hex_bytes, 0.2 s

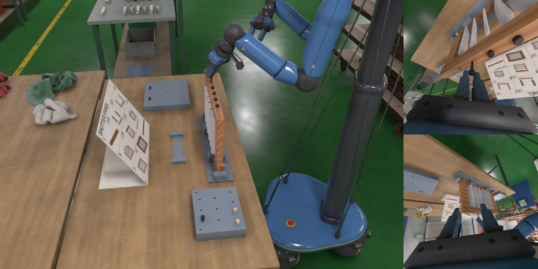R 233 640 1634, -45 68 -58, 79 0 -61, 45. L 23 658 1342, -38 86 34, -70 -3 -72, 12. Base. Camera 982, -1 59 81, 100 2 0

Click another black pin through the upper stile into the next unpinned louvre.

80080080080080080085B8227FD836800800800FEF800800800
